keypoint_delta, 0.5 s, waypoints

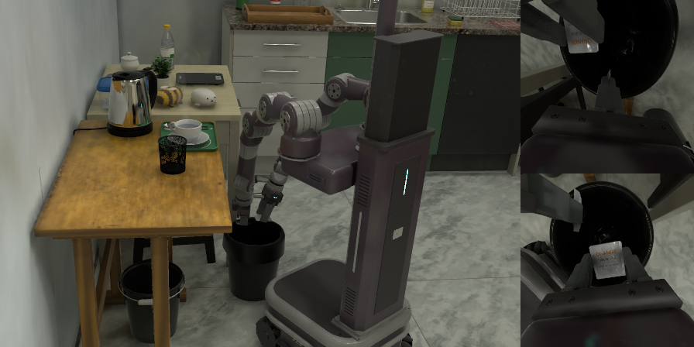R 59 1171 2174, -33 94 -8, -23 1 97, 55. L -13 1172 2117, 2 94 35, -5 35 -94, 0. Base. Camera 1512, 2 41 91, 100 -4 0

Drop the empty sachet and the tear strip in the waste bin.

R500500501508500472494500526 L501501501496514462500487537 B500500500
